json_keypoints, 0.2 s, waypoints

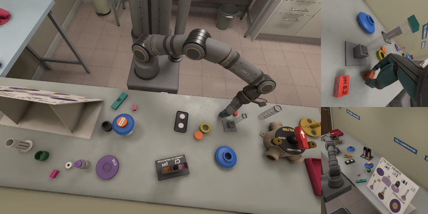R 293 416 22, -14 -15 -98, 74 -67 0, 14, tips 13 19 104, 13 56 105, 5 37 55. Base. Camera 596 114 680, -42 -2 -91, -10 99 3
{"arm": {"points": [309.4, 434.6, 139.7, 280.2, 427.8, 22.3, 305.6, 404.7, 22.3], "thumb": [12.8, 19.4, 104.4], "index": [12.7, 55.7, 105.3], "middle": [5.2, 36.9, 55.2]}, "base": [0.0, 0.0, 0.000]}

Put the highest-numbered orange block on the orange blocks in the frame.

{"arm": {"points": [311.7, 430.0, 156.1, 288.2, 417.5, 38.6, 303.6, 404.4, 38.7], "thumb": [13.6, 33.7, 100.6], "index": [14.4, 42.3, 101.3], "middle": [5.2, 36.9, 53.9]}, "base": [0.0, 0.1, 0.000]}
